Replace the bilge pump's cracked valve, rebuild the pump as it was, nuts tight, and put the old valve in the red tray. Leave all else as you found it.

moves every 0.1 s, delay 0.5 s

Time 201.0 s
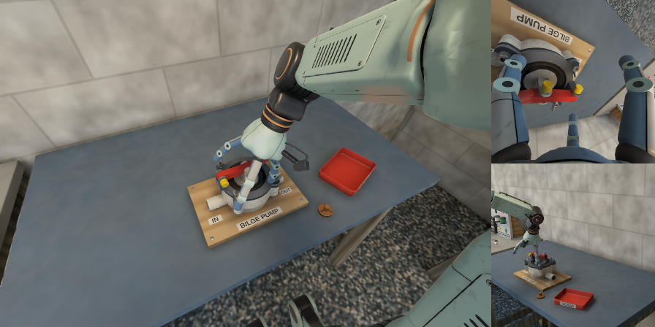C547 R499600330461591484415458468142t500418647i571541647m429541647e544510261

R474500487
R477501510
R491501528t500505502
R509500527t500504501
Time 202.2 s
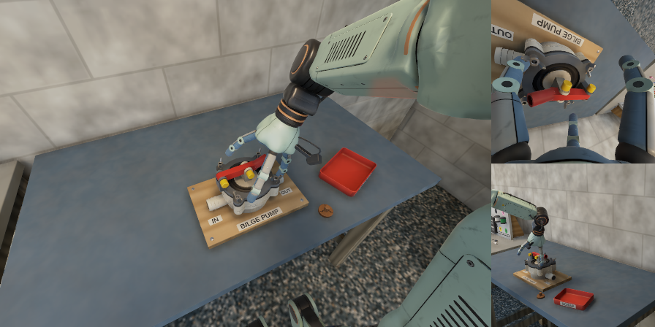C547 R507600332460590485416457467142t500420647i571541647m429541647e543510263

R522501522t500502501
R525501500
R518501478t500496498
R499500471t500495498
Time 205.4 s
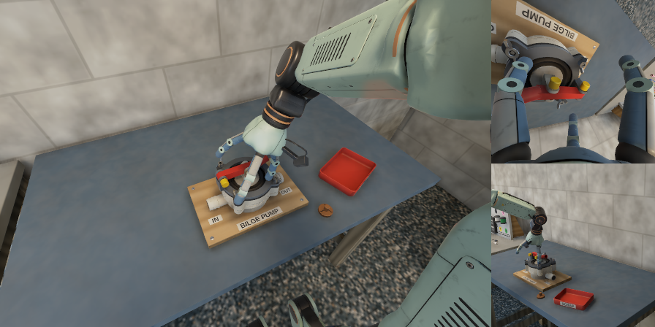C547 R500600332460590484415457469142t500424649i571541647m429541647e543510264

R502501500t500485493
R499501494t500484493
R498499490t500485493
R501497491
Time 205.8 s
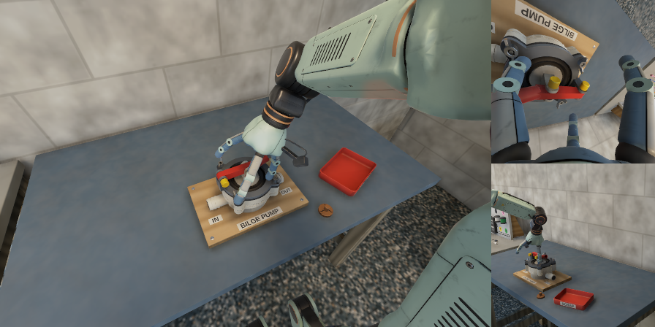C547 R500600332460590484415457468142t500423648i571541647m429541647e543510264

R503493493t500494497
R504488494t500496498
R503481499t500499500
R500473508t500506503
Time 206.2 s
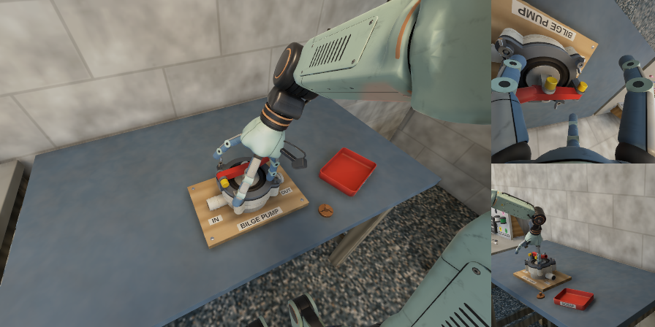C547 R499600330460590484416457468142t500415645i571541647m429541647e543510262

R497473522t500509505
R496481538
R495497546t500504502
R495517542
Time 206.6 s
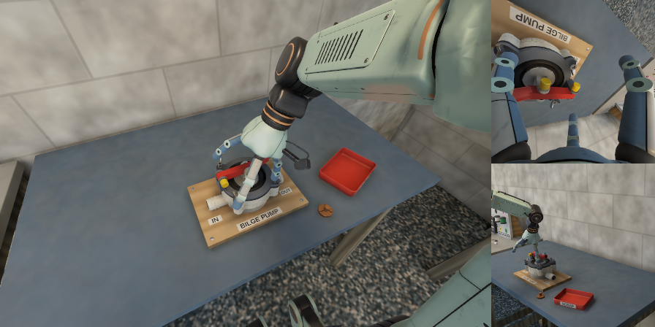C547 R499596328460590484416457467142t500408642i571541647m429541647e544509258

R497529528
R498530512
R492523500
R480511493
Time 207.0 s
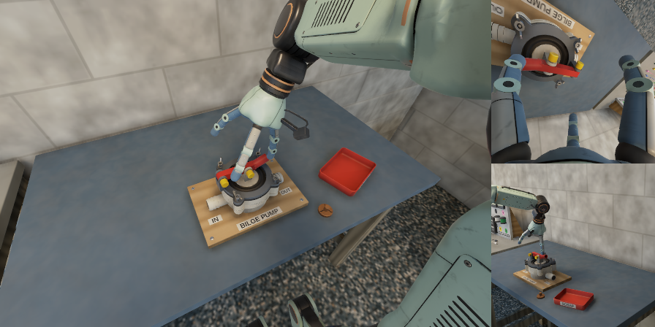C547 R498587337461591484416458467142t500416646i571541647m429541647e543510264

R476503500
R485500518
R501500528t500504501
R519501524
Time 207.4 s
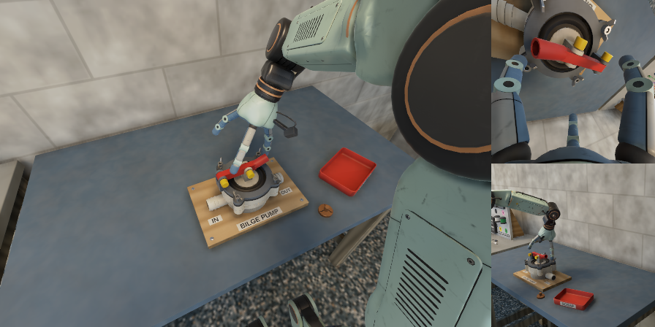C547 R497597350460590484416457467142t500418647i571541647m429541647e540514278

R526501505
R520500482t500495498
R503500471t500495498
R483500475t500496499
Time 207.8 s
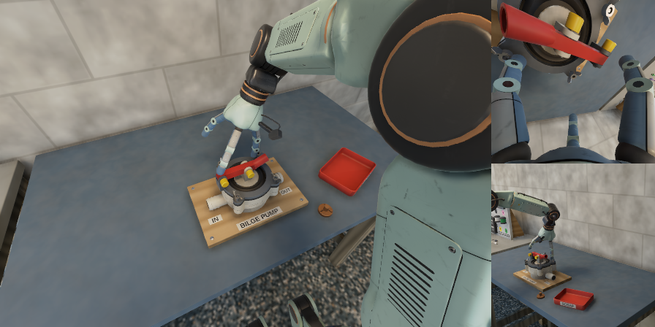C547 R489599353461591484415458468142t500419647i571541647m429541647e538516282

R474500492
R480500516t500503502
R496500529t500506503
R514501530t500504501
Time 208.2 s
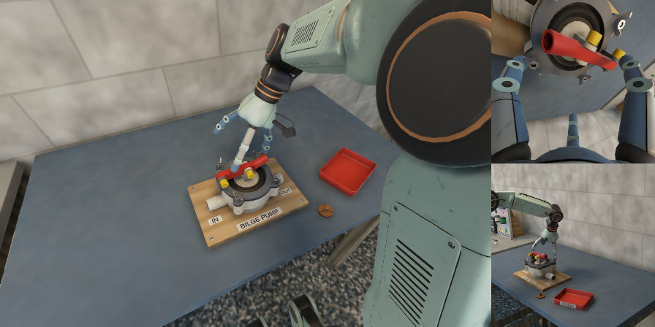C547 R497600352460590485416457467142t500418646i571541647m429541647e539516282

R525502513
R524501487t500496498
R509500472t500494498
R487500473t500495499
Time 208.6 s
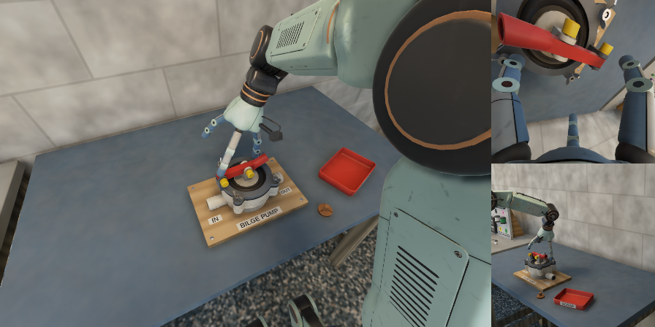C547 R489599352461591484415458469142t500417647i571541647m429541647e538516281

R475500488t500499500
R477500511
R491500526t500505502
R510501531t500505502
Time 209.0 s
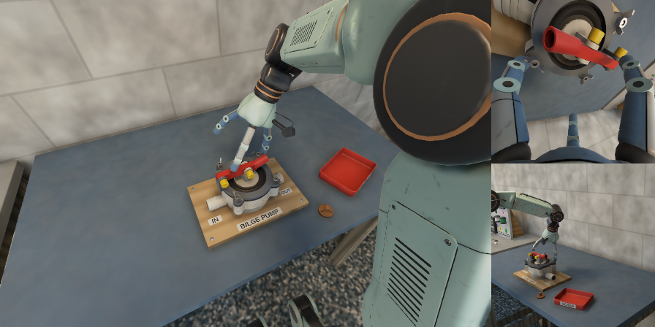C547 R497600353460590485416457467142t500419647i571541647m429541647e539516282

R523502518t500501500
R526501494t500497498
R513500476t500495498
R492500471t500495498
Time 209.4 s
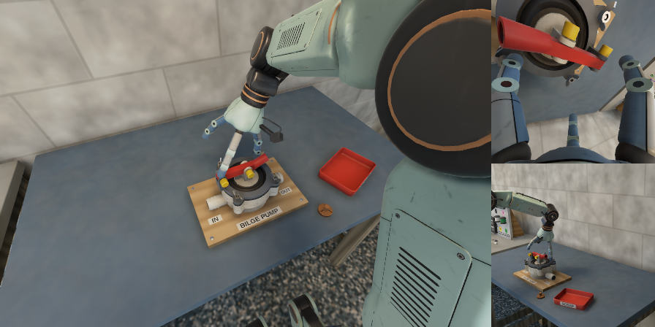C547 R490600349461591484415458468142t500414645i571541647m429541647e538515281

R478501482t500498499
R475501505
R485500523t500504502
R504500530t500505502
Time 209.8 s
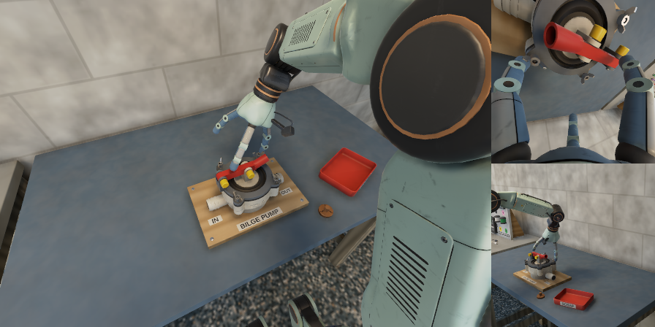C547 R496600355460590484416457467142t500422648i571541647m429541647e539517283

R520501522t500502501
R527501500
R521501482t500496499
R507500476t500495499
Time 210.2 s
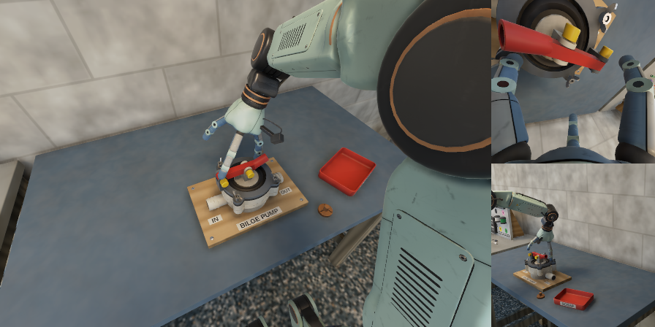C547 R489600350461591484415458468142t500415645i571541647m429541647e538515280

R493500480t500497499
R486500488
R484500496t500503501
R484500502t500505502
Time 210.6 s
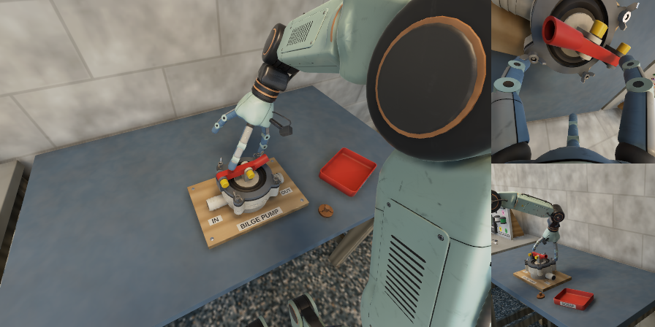C547 R496600354460590484416457467142t500421648i571541647m429541647e538517284

R487500507t500506502
R491500511t500506502
R496500513t500506502
R500500514t500504502
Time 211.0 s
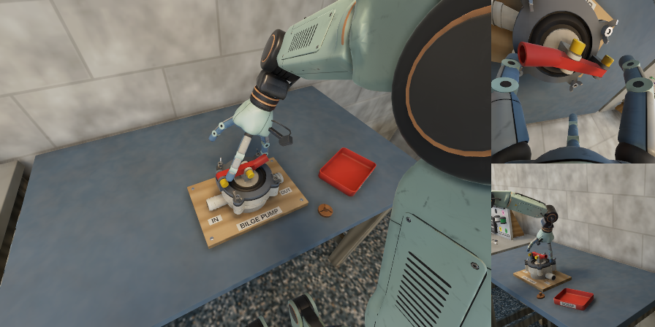C547 R494601348461591485416458467142t500413645i571541647m429541647e539514278

R502500512
R502500508t500499500
Rt500496498
R501501504t500493497
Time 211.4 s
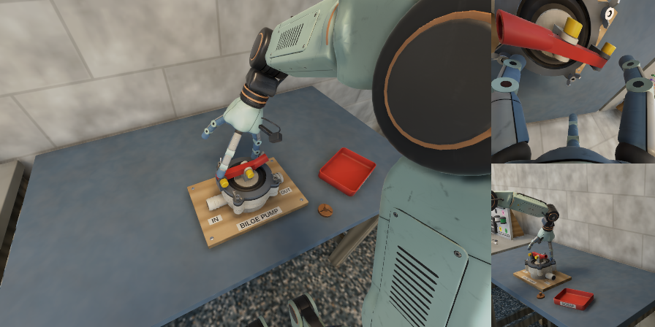C547 R489600350461591484415458468142t500417646i571541647m429541647e538516281

Rt500492497
Rt500490497
Rt500489496
R500501501t500488496
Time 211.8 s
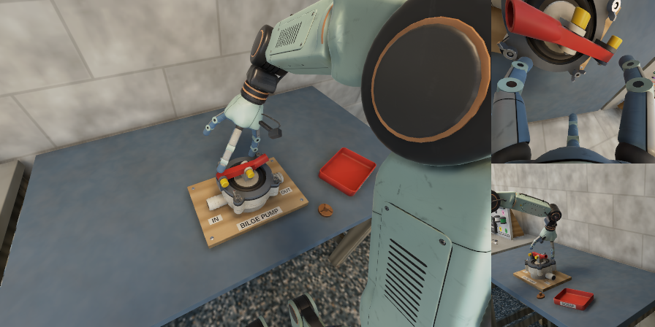C547 R489600353461590484415457469142t500425649i571541647m429541647e537517284

R499501495t500488495
R500500491t500488495
R502497491
R503492493
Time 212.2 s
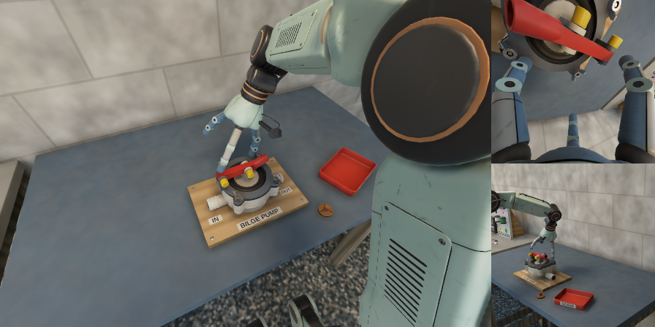C547 R489600354460590484415457469142t500424649i571541647m429541647e537517284

R503488495t500498498
R499487495t500501500
R489489493t500505503
R477492490t500506503
